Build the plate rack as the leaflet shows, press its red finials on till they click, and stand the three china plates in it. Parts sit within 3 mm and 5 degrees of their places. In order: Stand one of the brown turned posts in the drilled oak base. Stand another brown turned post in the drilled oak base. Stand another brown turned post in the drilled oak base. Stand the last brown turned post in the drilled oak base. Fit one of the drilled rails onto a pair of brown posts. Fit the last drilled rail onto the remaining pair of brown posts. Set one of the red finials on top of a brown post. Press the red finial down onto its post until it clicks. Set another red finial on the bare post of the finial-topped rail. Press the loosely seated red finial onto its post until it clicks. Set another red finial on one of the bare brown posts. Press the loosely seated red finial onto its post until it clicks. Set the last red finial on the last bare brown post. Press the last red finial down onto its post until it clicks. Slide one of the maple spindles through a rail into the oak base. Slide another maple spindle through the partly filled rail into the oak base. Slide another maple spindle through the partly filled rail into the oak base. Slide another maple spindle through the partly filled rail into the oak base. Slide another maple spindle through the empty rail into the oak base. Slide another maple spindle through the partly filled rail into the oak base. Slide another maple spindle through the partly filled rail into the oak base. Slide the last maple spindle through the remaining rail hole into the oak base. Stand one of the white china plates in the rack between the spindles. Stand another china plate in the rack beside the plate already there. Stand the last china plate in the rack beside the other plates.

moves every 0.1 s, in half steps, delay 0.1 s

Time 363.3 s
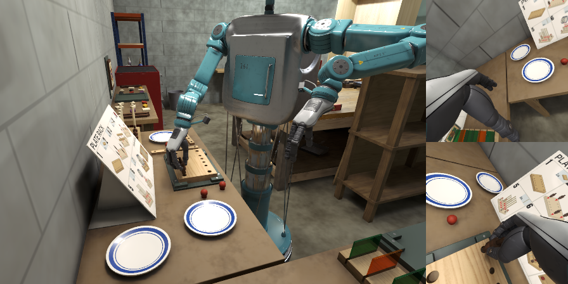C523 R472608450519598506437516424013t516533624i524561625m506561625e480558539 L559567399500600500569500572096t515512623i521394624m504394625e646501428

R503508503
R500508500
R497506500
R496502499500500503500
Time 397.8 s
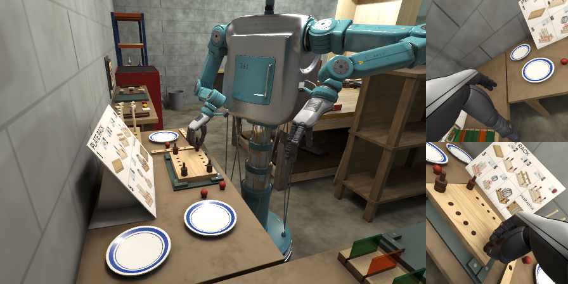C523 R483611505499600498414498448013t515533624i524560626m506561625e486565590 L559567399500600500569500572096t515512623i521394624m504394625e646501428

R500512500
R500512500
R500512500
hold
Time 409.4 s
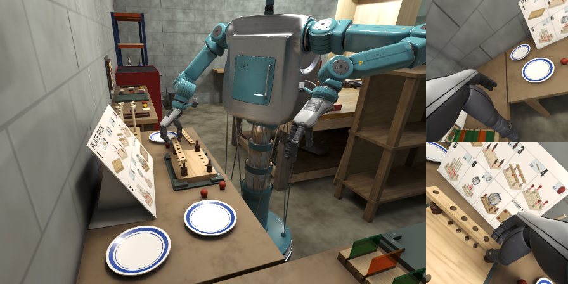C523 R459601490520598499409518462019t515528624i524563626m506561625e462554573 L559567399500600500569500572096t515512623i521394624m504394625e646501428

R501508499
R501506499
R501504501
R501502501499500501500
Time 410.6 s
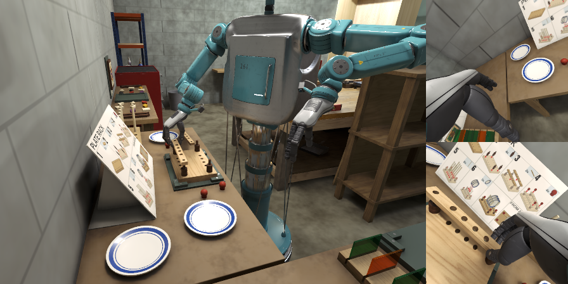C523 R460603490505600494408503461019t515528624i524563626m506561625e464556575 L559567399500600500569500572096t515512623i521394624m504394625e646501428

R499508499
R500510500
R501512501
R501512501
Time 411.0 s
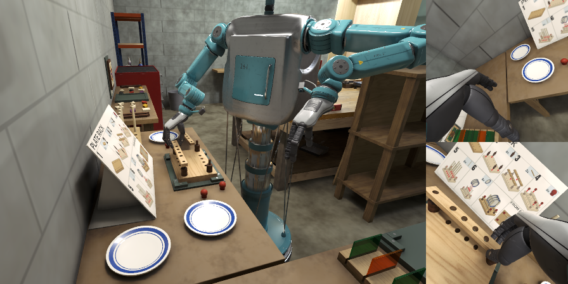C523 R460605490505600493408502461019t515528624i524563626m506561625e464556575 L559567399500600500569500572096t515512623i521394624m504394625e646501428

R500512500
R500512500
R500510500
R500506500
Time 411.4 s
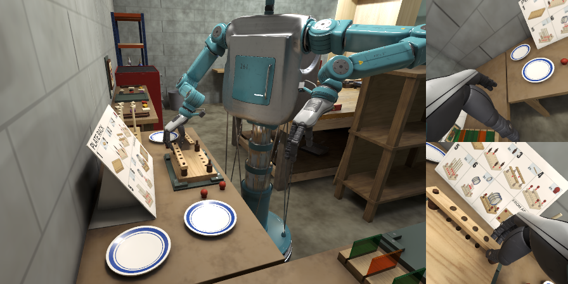C523 R460608490505600493408502461019t515528624i524563626m506561625e465556575 L559567399500600500569500572096t515512623i521394624m504394625e646501428

hold
hold
R500500500
hold
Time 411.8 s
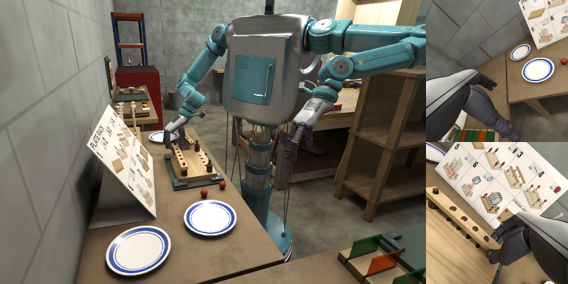C523 R460608490505600493408502461019t515528624i524563626m506561625e465556575 L559567399500600500569500572096t515512623i521394624m504394625e646501428

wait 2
Rt501513496i499493498m500495498
Rt500503500i500498500m500499500
Rt500499500i500501500m500501500
Rt500499500i500501500m500501500
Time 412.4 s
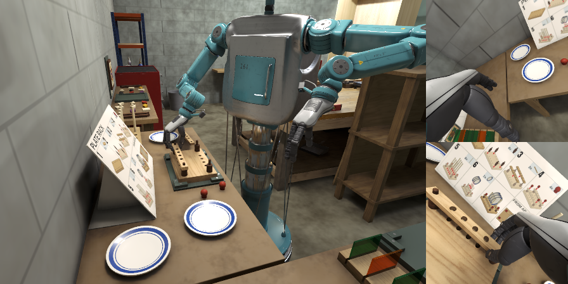C523 R460608490505600493408502461022t515526625i524563626m506562625e465556575 L559567399500600500569500572096t515512623i521394624m504394625e646501428

Rt500499500i500502500m500502500
Rt500498500i500503500m500503500
Rt500495500i500507500m500507500
Rt500496499i500505499
Rt500499499
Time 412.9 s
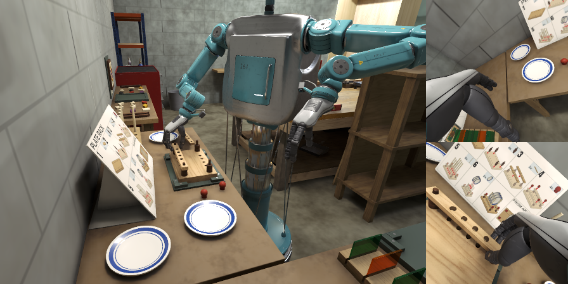C523 R460608490505600493408502461031t515523625i524569626m506568625e465556575 L559567399500600500569500572096t515512623i521394624m504394625e646501428

Rt500501500
R500494500
R500474500
R501456507501500501500t500499500i500502500m500502500
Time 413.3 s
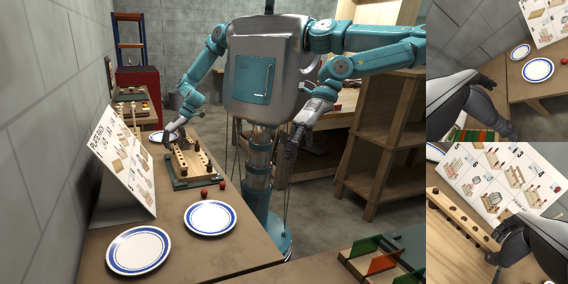C523 R460607490505600494408502461033t515523624i524570625m506570625e465556575 L559567399500600500569500572096t515512623i521394624m504394625e646501428

R503452528
R504462552
R505478576501500501500
R507492595e488466582
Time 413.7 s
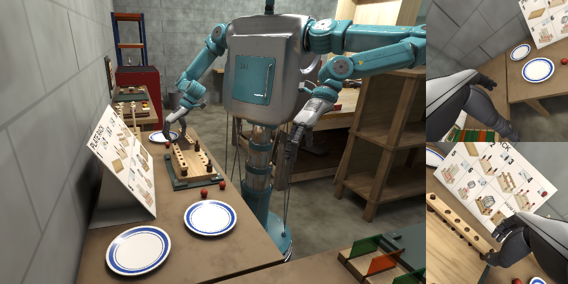C523 R461598498504600494408501461035t515522624i524572625m506572625e462553584 L559567399500600500569500572096t515512623i521394624m504394625e646501428

R507502600504500501500e490456589
R508508602504500501500e494450588
R510510600504500501500e496442583
R510510600504500501500
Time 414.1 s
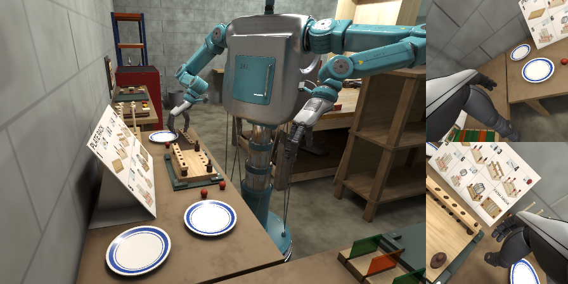C523 R462598520502600496408500461035t515522624i524572625m506572625e461542604 L559567399500600500569500572096t515512623i521394624m504394625e646501428

R508510602
R508512602504502501500
R507514600
R508520596
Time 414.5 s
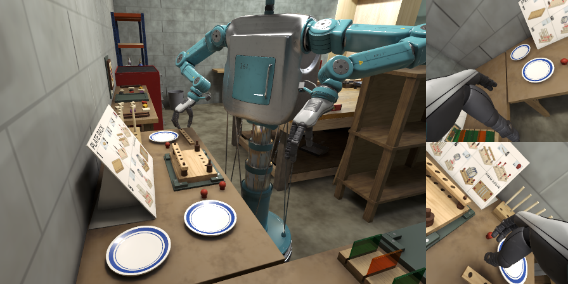C523 R464600542501600498408500462035t515522624i524572625m506572625e460525618 L559567399500600500569500572096t515512623i521394624m504394625e646501428

R508530588501500501500
R505540571503500503500
R503544542
R501538518
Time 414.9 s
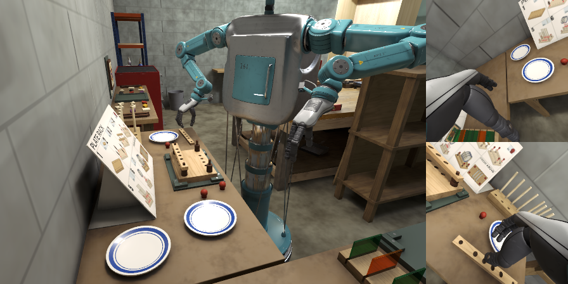C523 R466607559500600500408499462036t515522624i524572625m506572625e460518622 L559567399500600500569500572096t515512623i521394624m504394625e646501428

R500522506501500499500
hold
hold
R501518499
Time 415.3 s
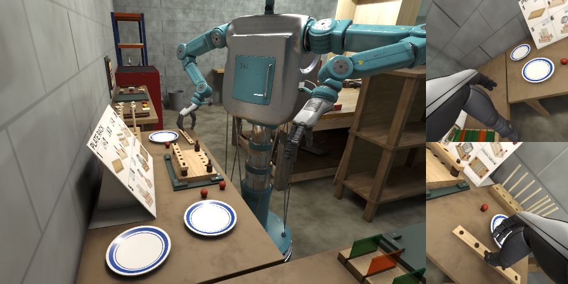C523 R466611561500600500408500462036t515522624i524572625m506572625e461519622 L559567399500600500569500572096t515512623i521394624m504394625e646501428

R501536499
R500546500
R499548499
R500538500
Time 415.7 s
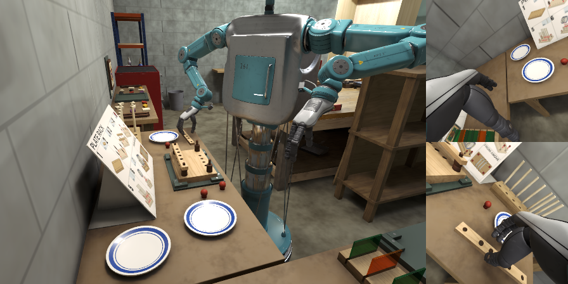C523 R466619561500600500408500462036t515522624i524572625m506572625e464526621 L559567399500600500569500572096t515512623i521394624m504394625e646501428

R500524500
R500512500
hold
hold
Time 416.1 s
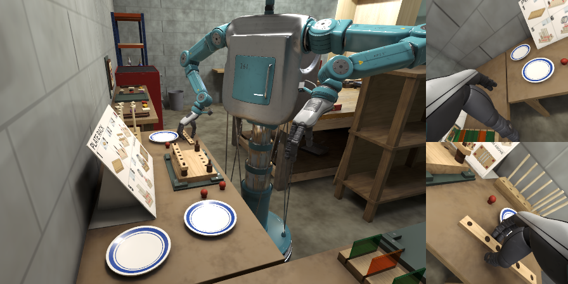C523 R466624560500600500408500462036t515522624i524572625m506572625e465529621 L559567399500600500569500572096t515512623i521394624m504394625e646501428

Rt500503500i500498500m500497500
Rt500505500i500496500m500495500
Rt500505500i500496500m500495500
Rt500505500i500496500m500495500
Rt500504500i500496500m500495500
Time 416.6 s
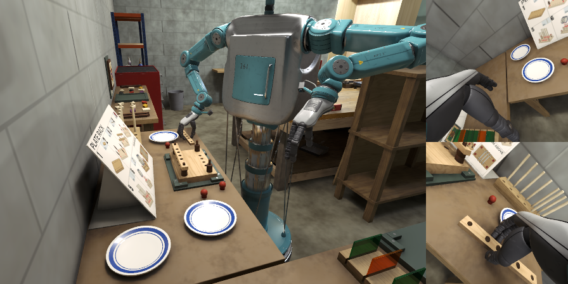C523 R466624560500600500408500462026t515526624i524568625m506567625e465529621 L559567399500600500569500572096t515512623i521394624m504394625e646501428

Rt500504500i500496500m500495500
Rt500499500i500496500m500500499
Ri500496500m500501499
Rt501505499i500499500m500497499
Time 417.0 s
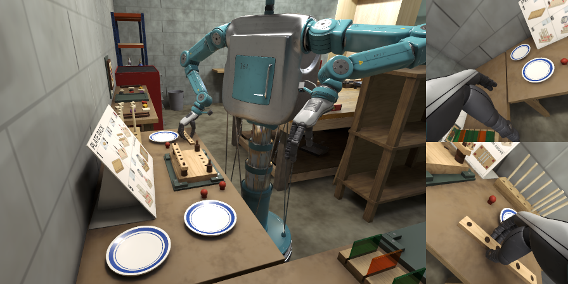C523 R466624560500600500408500462023t515527625i524564625m506565625e465529621 L559567399500600500569500572096t515512623i521394624m504394625e646501428

Rt501514497i499497499m500493499
Rt502520494i499494497m500490497
Rt502519494i499492497
R500498500t502519494m499490496
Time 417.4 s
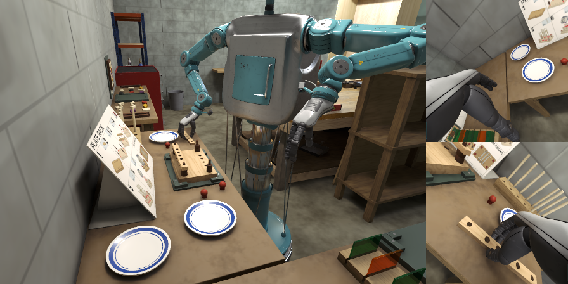C523 R466624560500600500408500462019t515530624i524564625m507564625e465529621 L559567399500600500569500572096t515512623i521394624m504394625e646501428

R500482500
R500462497
R504440484
R509426469501502499500
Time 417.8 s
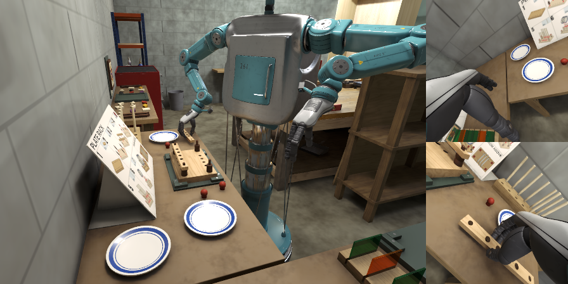C523 R466618560500600500408500462019t515530624i524564625m506564625e463524621 L559567399500600500569500572096t515512623i521394624m504394625e646501428

R516430445501502496500e484502484
R521442422501502496500
R524456411501502496500
R529466407503502494500
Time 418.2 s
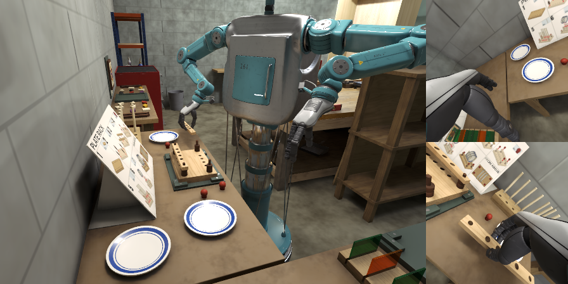C523 R470604547503600501407503463019t515530624i524564625m506564625e462531616 L559567399500600500569500572096t515512623i521394624m504394625e646501428

R529474404503502494500
R529480401501502496500
R527484400501502496500e521584397
R530484400503502494500e519570388
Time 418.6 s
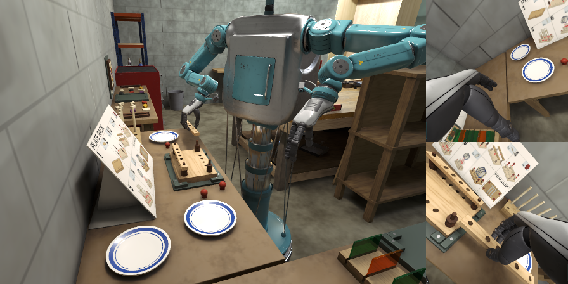C523 R476599526507600502407507465019t515530624i524564625m506564625e467552598 L559567399500600500569500572096t515512623i521394624m504394625e646501428

R529482401503504494500
R529484401500504494500
R529484401500502494500
R529484401501502496500
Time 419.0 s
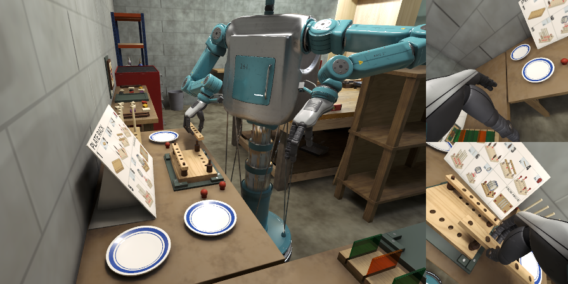C523 R482596504511599504406512467019t515530624i524564625m506564625e473562573 L559567399500600500569500572096t515512623i521394624m504394625e646501428

R529486401501502496500e526508390
R529492401501502496500e526498398
R524506411500502497500t501518494m499489495e529496415
R523520427500502497500e528496438
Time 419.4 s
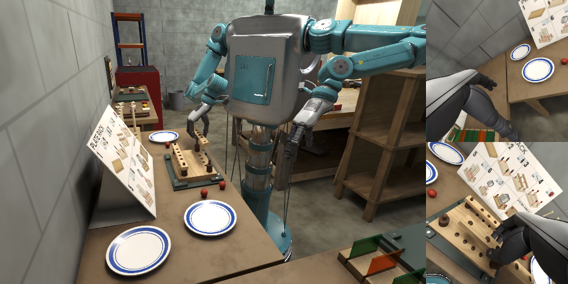C523 R488593483514599505406515469019t515530624i524564625m506564625e479563551 L559567399500600500569500572096t515512623i521394624m504394625e646501428

R514530455
R506530480499500499500
R501520496
R500508500
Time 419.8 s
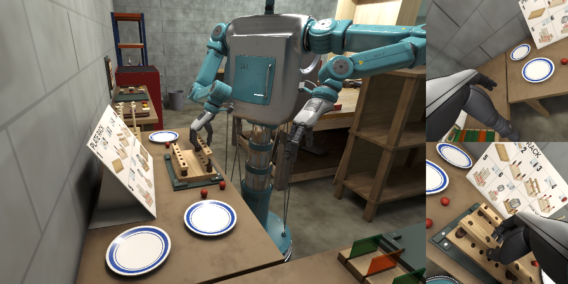C523 R491599474516599506406517470019t515530624i524564625m506563625e483563547 L559567399500600500569500572096t515512623i521394624m504394625e646501428

hold
hold
hold
R499504501501498501500
R497508500503496503500
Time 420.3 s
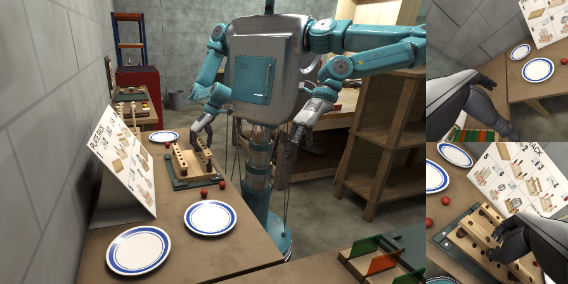C523 R491600474516599505406517469019t515530624i524564625m506563625e483563547 L559567399500600500569500572096t515512623i521394624m504394625e646501428

R499510499501496504500
R499510499
R500508500501500501500
R503504500
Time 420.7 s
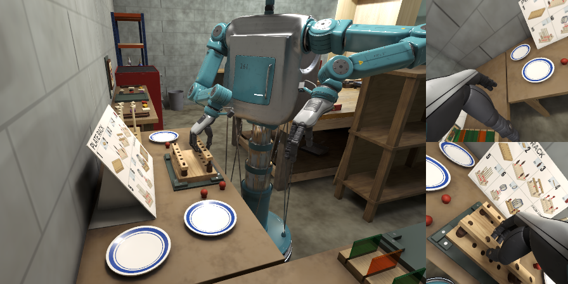C523 R490602474513599507407515468019t515530624i524564625m506563625e483563547 L559567399500600500569500572096t515512623i521394624m504394625e646501428

R504502501
R504502501499500501500
R506502503499500504500
R506502503497500511500t500517495
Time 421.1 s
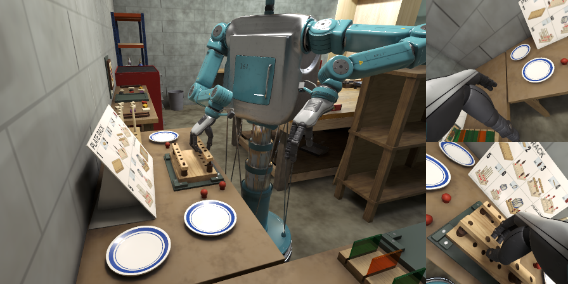C523 R491602474512599507406514468019t515530624i524564625m506563625e483563547 L559567399500600500569500572096t515512623i521394624m504394625e646501428

R506504503496500516500
R503502500496500516500
R503500500494500514500
R501502501497500511500
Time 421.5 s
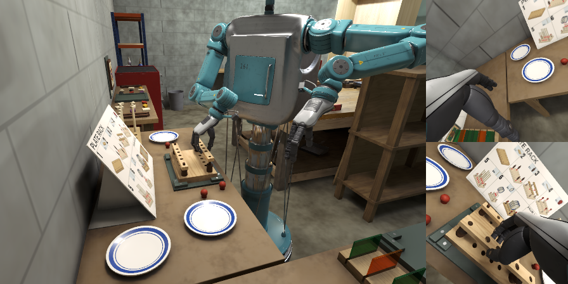C523 R492603474502600504406503467019t515530624i524564625m506563625e484564547 L559567399500600500569500572096t515512623i521394624m504394625e646501428

R500504500499500507500
R500508500
R500510500
R500512500
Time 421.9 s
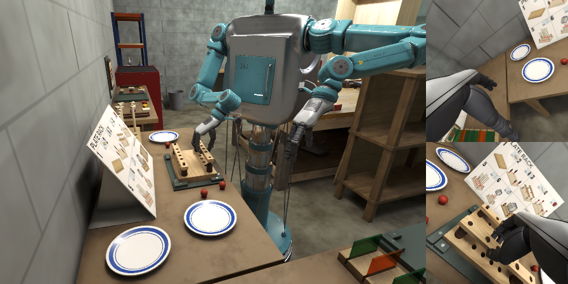C523 R492604475497600502406498467019t515530624i524564625m506563625e485564548 L559567399500600500569500572096t515512623i521394624m504394625e646501428

R500510500
R500510500
R500512500
R500512500
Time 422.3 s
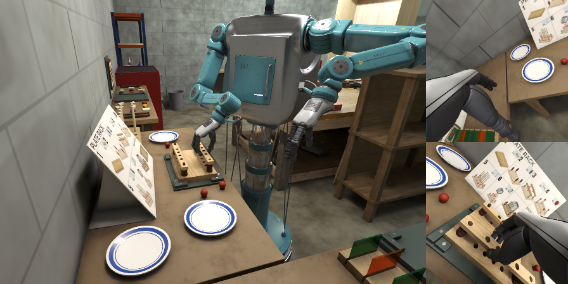C523 R492607475497600502405498467019t515530624i524564625m506563625e485564548 L559567399500600500569500572096t515512623i521394624m504394625e646501428

R500510500
hold
hold
Rt500512497i499495499m500493497
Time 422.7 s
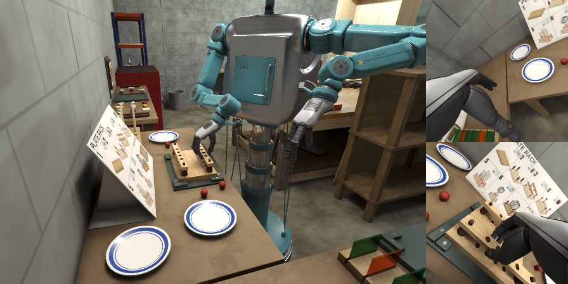C523 R492608474497600502405498467021t515528625i524564625m506564625e486564548 L559567399500600500569500572096t515512623i521394624m504394625e646501428

Rt500503500i500499500m500498500
Rt500499500i500501500m500501500
Rt500499500i500501500m500501500
Rt500499500i500502500m500502500
Rt500498500i500503500m500502500
Rt500495500i500505500m500505500
Rm500505500
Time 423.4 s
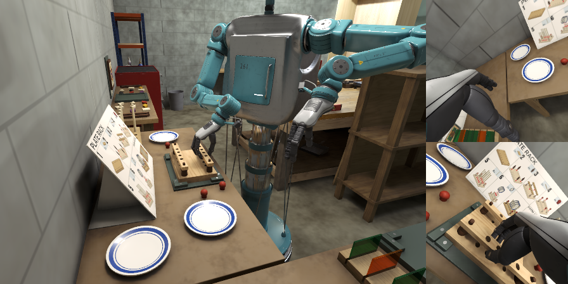C523 R492608475497600502406498467027t515525625i524568625m506567625e486564548 L559567399500600500569500572096t515512623i521394624m504394625e646501428

hold
hold
R500492500
R500470500e489494494
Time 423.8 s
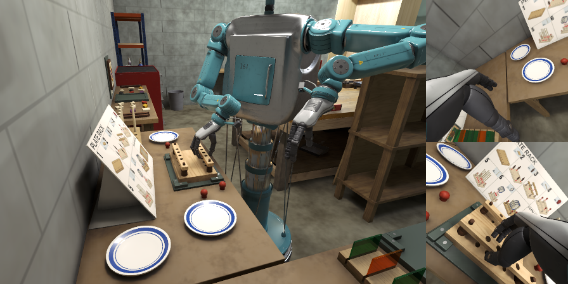C523 R492608475497600502405498467033t514522625i524570625m506571625e486564548 L559567399500600500569500572096t515512623i521394624m504394625e646501428

R494452506t501499500i500501500m500501500
R479450524
R462460544500498500500i500501500
R446476562
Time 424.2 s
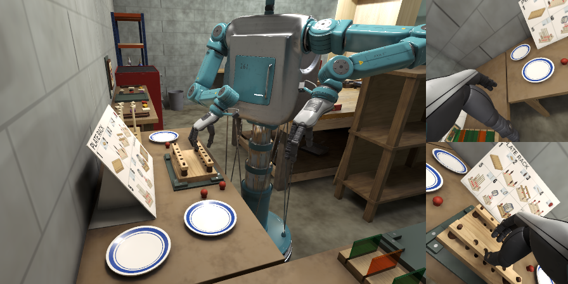C523 R487598479497600502406498467035t515522625i524571625m506572625e480563552 L559567399500600500569500572096t515512623i521394624m504394625e646501428

R435490576500496500500e443486585
R430502580499496499500e440478596
R429506579499496499500
R432508579
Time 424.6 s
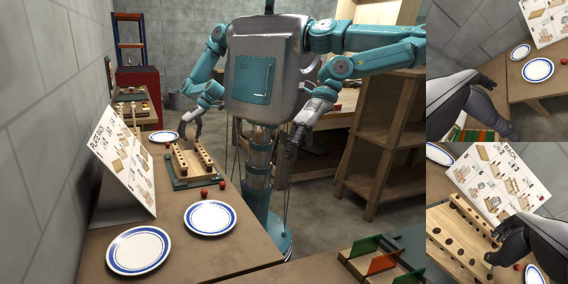C523 R473597496498600501407499464035t515522625i524572625m506572625e468559572 L559567399500600500569500572096t515512623i521394624m504394625e647501428

R430508580501496499500
R430508580500496497500e459440600
R430508580499496499500e463430596
R430510580e470424592
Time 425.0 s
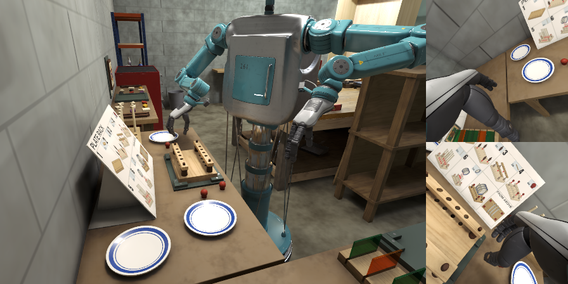C523 R458599514499600500408499461035t515522625i524572625m506572625e460547594 L559567399500600500569500572096t515512623i521394624m504394625e647501428

R433516578500496500500
R438528571
R449538559499498499500
R470544535
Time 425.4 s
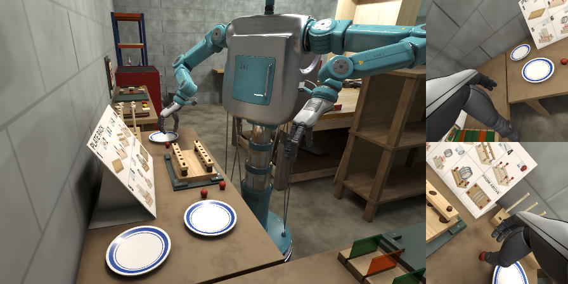C523 R445605529500600500409500459035t515522625i524572625m506572625e457532608 L559567399500600500569500572096t515512623i521394624m504394625e647501428

R487540516
R497522503
R500506500
hold
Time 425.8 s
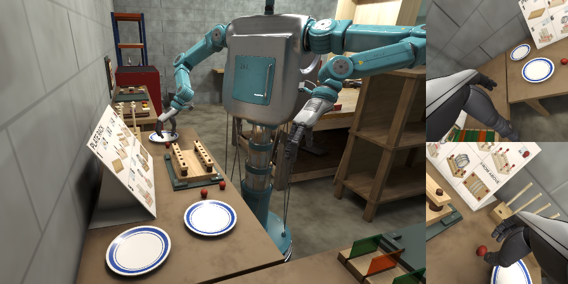C523 R443610531500600500409500459035t515522625i524572625m506572625e458533609 L559567399500600500569500572096t515512623i521394624m504394625e646501428

hold
R500516500
R500534500
R500544500
R500542500
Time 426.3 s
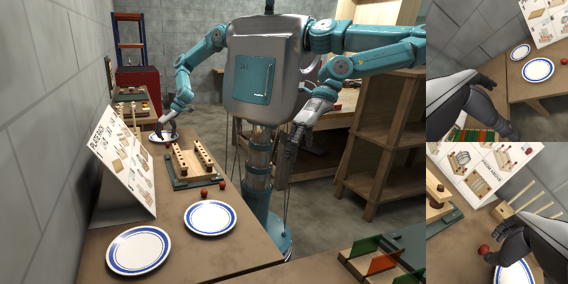C523 R443615531500600500409500459035t515522625i524572625m506572625e459537608 L559567399500600500569500572096t515512623i521394624m504394625e646501428

R500534500
R500522500
R500510500
hold
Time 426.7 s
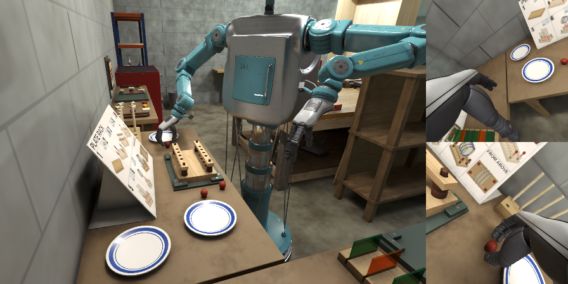C523 R443621531500600500409500459035t515522625i524572625m506572625e461539607 L559567399500600500569500572096t515512623i521394624m504394625e646501428

hold
R500500500t500504500i500498500m500497500
Rt500506500i500496500m500495500
Rt500506500i500496500m500495500
Rt500506500i500496500m500495500
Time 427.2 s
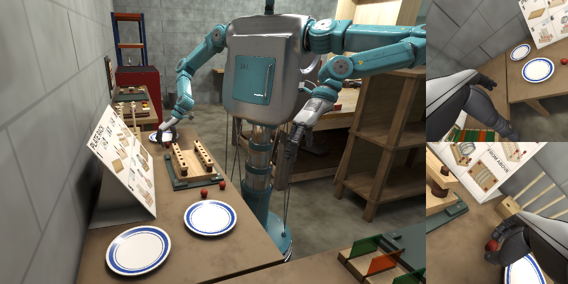C523 R443621531500600500409500459028t515526625i524569625m506568625e461540607 L559567399500600500569500572096t515512623i521394624m504394625e646501428

Rt500505500i500496500m500495500
Rt500505500i500496500m501495500
Rt499500499i500496500m501500499
Ri500498500
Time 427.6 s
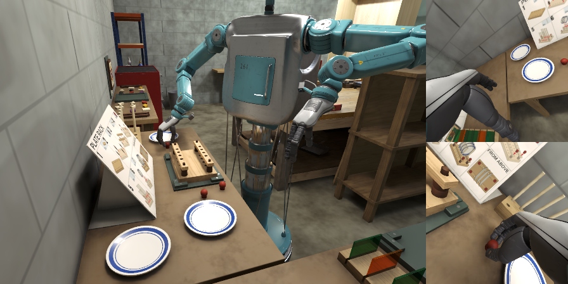C523 R443621531500600500409500459020t516529625i524565625m507564626e461540607 L559567399500600500569500572096t515512623i521394624m504394625e646501428

Rt500508498m500496499
Rt501513497i499498499m499493498
R500498500i499497499
R500480500
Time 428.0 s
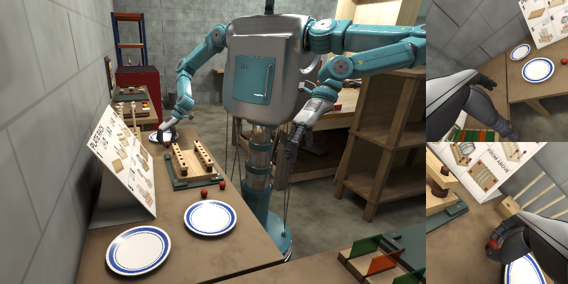C523 R443621531500600500409500459018t515531624i524564625m506564626e461539607 L559567399500600500569500572096t515512623i521394624m504394625e646501428

R501458496t501510498
R506436480500500497500e480476497
R514426460e477486483
R521430436501500496500
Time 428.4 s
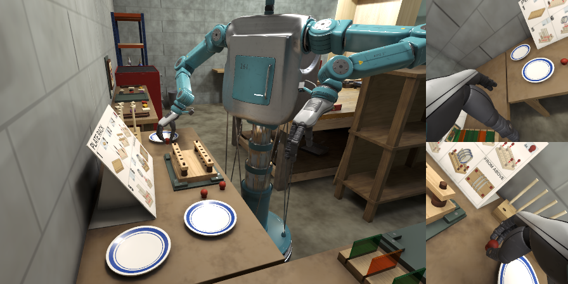C523 R444611528501600499409501459018t515531625i524564625m506564625e457536606 L559567399500600500569500572096t515512623i521394624m504394625e646501428

R528442418500500494500t501512497i499495499m500493498
R533456405499500493500t501512496i499494498
R534466401499498493500
R536474400500498494500t501509498i500496499
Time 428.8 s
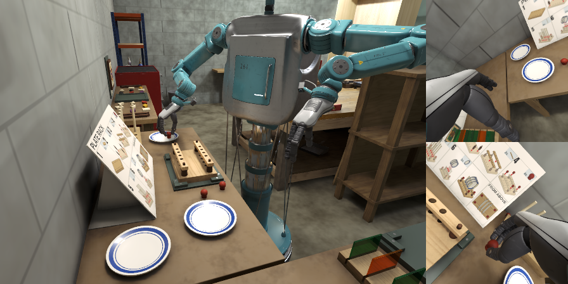C523 R451599510505600499409504459018t516531625i523564625m506564626e457545590 L559567399500600500569500572096t515512623i521394624m504394625e646501428

R537480398500500494500t501510498m500494498
R537482398497500494500t501511497e513528394
R536482397497500494500t501512496i499495498m500493497e514518395
R536482397497500494500t501513496e521512394
